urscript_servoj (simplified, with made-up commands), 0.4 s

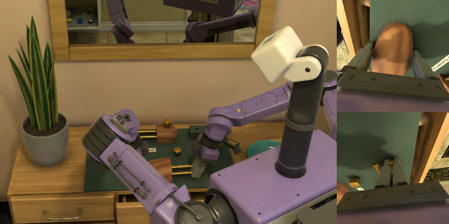R joints 95 40 69 110 69 64 168, 475 -63 27, 13 28 -95, -91 41 0, 9. L joints 110 16 41 75 -20 -64 -67, 560 89 25, -11 -23 -97, 91 -41 0, 85. Torso joints 721. Base. Camera -552 724 1173, 68 -45 -58, -53 -85 3
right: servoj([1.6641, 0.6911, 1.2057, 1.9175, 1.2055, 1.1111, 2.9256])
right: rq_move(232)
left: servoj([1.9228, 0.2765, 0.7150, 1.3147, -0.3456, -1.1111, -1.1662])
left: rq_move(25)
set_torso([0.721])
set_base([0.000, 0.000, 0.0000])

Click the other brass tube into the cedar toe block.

right: servoj([1.6694, 0.6941, 1.2077, 1.9200, 1.2098, 1.1162, 2.9216])
right: rq_move(202)
left: servoj([1.9206, 0.2773, 0.7158, 1.3114, -0.3428, -1.1153, -1.1673])
left: rq_move(52)
set_base([0.000, 0.000, -0.0001])
